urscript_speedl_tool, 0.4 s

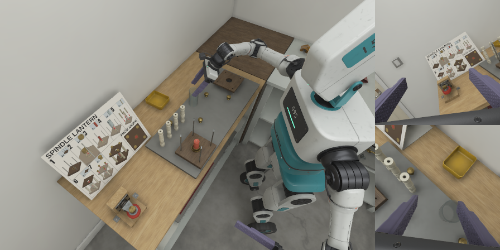R 50 820 822, -50 87 -2, -4 1 100, 80. L 135 697 82, -83 7 55, 53 40 75, 128. Base. Camera 1012, 1 82 58, 100 -2 0

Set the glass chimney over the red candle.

speedl(in_tool([-0.033, 0.093, 0.051, -0.12, 0.00, 0.20]), a=5) # right
rq_move(95) # right
speedl(in_tool([0.000, 0.000, 0.000, 0.00, 0.00, 0.00]), a=5) # left
rq_move(0) # left
set_base([0.000, 0.000, 0.000])
